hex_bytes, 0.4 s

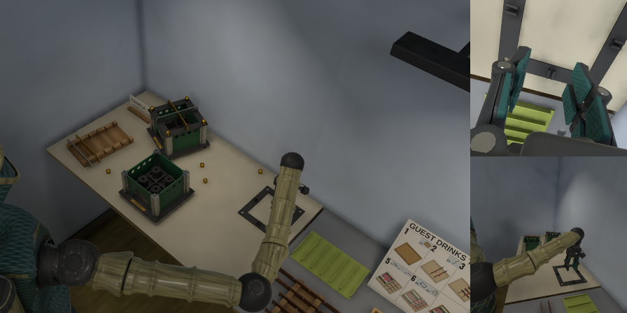R 294 1446 1146, -1 100 0, 65 1 76, 50. Base. Camera 2332, 6 72 69, 100 -8 0

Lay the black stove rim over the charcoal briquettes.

5C28C89167FA7FB8028DA800800800
